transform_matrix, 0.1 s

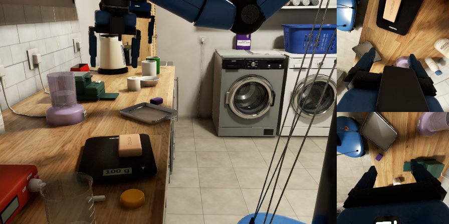R 658 -65 251, 9 8 -99, 98 18 10, 94. L 670 235 219, 11 -4 -99, 94 34 9, 94. Camera 504 965 338, 4 -94 -33, -100 -4 -1
right matrix: -0.189 0.978 0.092 0.658 0.980 0.182 0.079 -0.065 0.060 0.105 -0.993 0.251; gripper: 0.094
left matrix: -0.338 0.935 0.106 0.670 0.939 0.343 -0.036 0.235 -0.070 0.088 -0.994 0.219; gripper: 0.094

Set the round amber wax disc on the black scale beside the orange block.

right matrix: -0.142 0.970 0.199 0.659 0.989 0.133 0.057 -0.094 0.029 0.205 -0.978 0.268
left matrix: -0.175 0.968 0.180 0.657 0.985 0.174 0.021 0.268 -0.011 0.181 -0.983 0.204; gripper: 0.084
